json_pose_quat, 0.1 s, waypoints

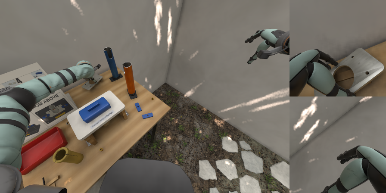R 560 -376 1146, 46 -12 -88, 88 -5 47, 79, tips 13 -7 104, 17 85 106, 3 85 105. L 639 435 850, 20 -7 -98, -36 -93 0, 47, tips 13 1 105, 13 -80 106, 5 -38 53. Base. Head 5 45. Camera 144 7 1352, 61 6 -79, 8 -100 -1
{"right": {"position": [0.560, -0.376, 1.146], "rotation": [0.209, 0.711, 0.658, 0.132], "gripper": 0.079, "thumb": [0.013, -0.007, 0.104], "index": [0.017, 0.085, 0.106], "middle": [0.003, 0.085, 0.105]}, "left": {"position": [0.639, 0.435, 0.850], "rotation": [0.019, 0.978, -0.182, 0.105], "gripper": 0.047, "thumb": [0.013, 0.001, 0.105], "index": [0.013, -0.080, 0.106], "middle": [0.005, -0.038, 0.053]}, "base": [0.000, 0.000, 0.000], "head": [0.080, 0.780]}

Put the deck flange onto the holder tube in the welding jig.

{"right": {"gripper": 0.080, "thumb": [0.013, -0.007, 0.105]}, "left": {"position": [0.638, 0.434, 0.846], "rotation": [0.017, 0.980, -0.167, 0.104], "gripper": 0.032, "thumb": [0.014, -0.016, 0.106], "index": [0.013, -0.063, 0.106]}, "base": [0.000, -0.001, -0.001], "head": [0.078, 0.783]}
